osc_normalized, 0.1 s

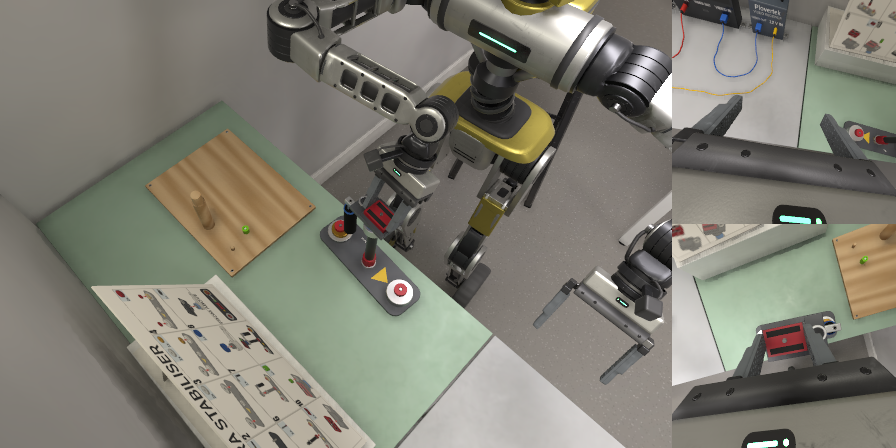R 425 3 241, 42 -7 -90, -18 -98 0, 53. L 427 383 246, 69 -6 -72, -10 -99 -2, 110. Base. Camera 824 224 1004, -38 -31 -87, -64 77 1

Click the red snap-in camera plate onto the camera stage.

[0.000, 0.000, -0.020, 0.000, 0.000, 0.000, 0.23, 0.000, 0.000, 0.000, 0.000, 0.000, 0.000, -1.00, 0.000, 0.000, 0.000]
